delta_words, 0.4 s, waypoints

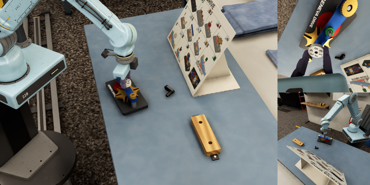R -112 969 1188, 0 100 0, 33 0 94, 38. Camera 1064, -5 66 75, 100 7 0

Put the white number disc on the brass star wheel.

R right 2 down 7 near 2 tipaway 0 close 38
